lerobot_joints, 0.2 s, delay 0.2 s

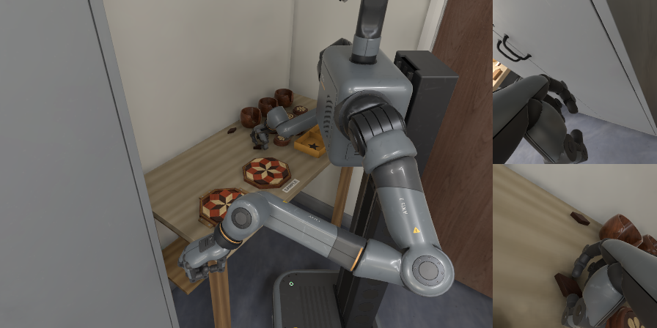R joints -41 41 -12 123 -14 -68 93, 295 -430 8, 0 0 -100, 49 -87 0, 14, tips 17 25 108, 26 68 109, 6 44 75, -13 41 67. L joints -21 53 0 135 26 -70 42, 446 364 172, 0 1 -100, -98 -18 -1, 13, tips 17 -26 108, 26 -67 109, 6 -44 74, -13 -40 67. Torso joints 753. Base. Camera 331 872 868, 2 -80 -59, -100 -1 -1
{"right_j1.pos": -41.4, "right_j2.pos": 40.8, "right_j3.pos": -12.4, "right_j4.pos": 122.5, "right_j5.pos": -14.1, "right_j6.pos": -68.3, "right_j7.pos": 93.4, "right_grip.pos": 15, "right_thumb_x.pos": 17.5, "right_thumb_y.pos": 25.2, "right_thumb_z.pos": 108.1, "right_index_x.pos": 25.9, "right_index_y.pos": 67.8, "right_index_z.pos": 109.1, "right_middle_x.pos": 5.6, "right_middle_y.pos": 43.7, "right_middle_z.pos": 74.9, "right_ring_x.pos": -13.1, "right_ring_y.pos": 40.5, "right_ring_z.pos": 66.7, "left_j1.pos": -21.0, "left_j2.pos": 53.3, "left_j3.pos": 0.1, "left_j4.pos": 135.0, "left_j5.pos": 26.1, "left_j6.pos": -69.9, "left_j7.pos": 41.8, "left_grip.pos": 13, "left_thumb_x.pos": 17.3, "left_thumb_y.pos": -26.0, "left_thumb_z.pos": 107.7, "left_index_x.pos": 25.8, "left_index_y.pos": -67.0, "left_index_z.pos": 109.2, "left_middle_x.pos": 5.6, "left_middle_y.pos": -43.8, "left_middle_z.pos": 74.5, "left_ring_x.pos": -13.1, "left_ring_y.pos": -40.0, "left_ring_z.pos": 66.6, "t1.pos": 752.8, "forward.pos": 0.0, "left.pos": 0.0, "turn_left.pos": 0.0}

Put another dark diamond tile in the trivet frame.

{"right_j1.pos": -41.4, "right_j2.pos": 41.7, "right_j3.pos": -12.7, "right_j4.pos": 122.7, "right_j5.pos": -13.7, "right_j6.pos": -68.4, "right_j7.pos": 94.2, "right_grip.pos": 6, "right_thumb_x.pos": 17.5, "right_thumb_y.pos": 30.2, "right_thumb_z.pos": 108.1, "right_index_x.pos": 25.7, "right_index_y.pos": 61.2, "right_index_z.pos": 109.1, "right_middle_x.pos": 5.6, "right_middle_y.pos": 43.5, "right_middle_z.pos": 74.2, "right_ring_x.pos": -13.3, "right_ring_y.pos": 39.8, "right_ring_z.pos": 66.3, "left_j1.pos": -21.0, "left_j2.pos": 53.4, "left_j3.pos": 0.2, "left_j4.pos": 135.1, "left_j5.pos": 26.2, "left_j6.pos": -70.0, "left_j7.pos": 41.8, "left_grip.pos": 13, "left_thumb_x.pos": 17.2, "left_thumb_y.pos": -26.1, "left_thumb_z.pos": 107.7, "left_index_x.pos": 25.3, "left_index_y.pos": -67.1, "left_index_z.pos": 109.2, "left_middle_x.pos": 5.6, "left_middle_y.pos": -43.8, "left_middle_z.pos": 74.6, "left_ring_x.pos": -13.1, "left_ring_y.pos": -40.0, "left_ring_z.pos": 66.7, "t1.pos": 752.0, "forward.pos": 0.0, "left.pos": 0.0, "turn_left.pos": 0.0}
